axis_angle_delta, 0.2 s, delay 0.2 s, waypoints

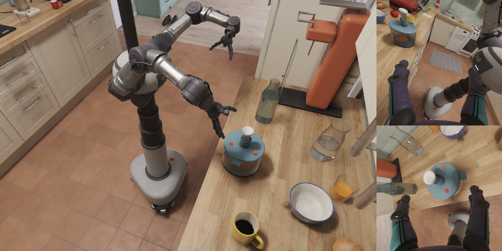R 473 -258 264, 57 26 -78, -18 -89 -43, 83, tips 0 -50 96, 8 49 97, -8 49 97. L 332 165 254, -6 -93 -35, -96 -4 28, 83, tips 0 50 96, 8 -49 97, -8 -49 97. Camera 551 -810 838, -25 63 -73, 93 36 -1

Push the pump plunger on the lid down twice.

done
